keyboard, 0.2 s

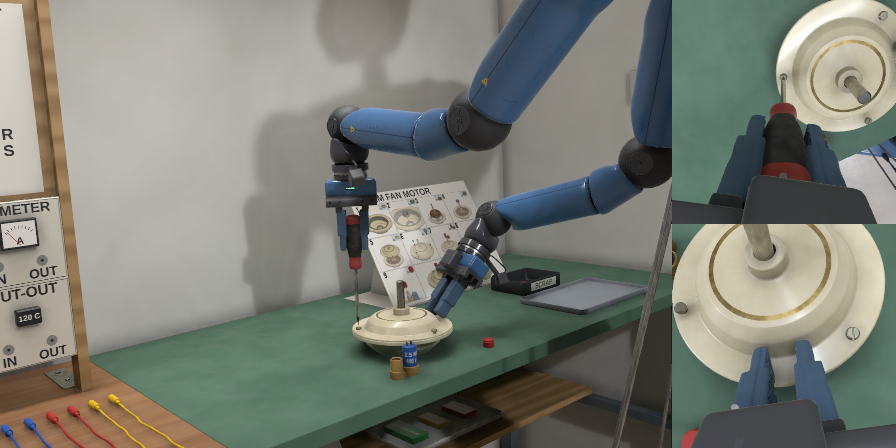R 180 374 1397, -60 74 -31, -46 0 89, 20. L 21 222 1345, 0 100 1, 100 0 -7, 30. Base. Camera 438, -1 14 99, 100 6 0

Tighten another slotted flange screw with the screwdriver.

L> a1 f1 q25 x29
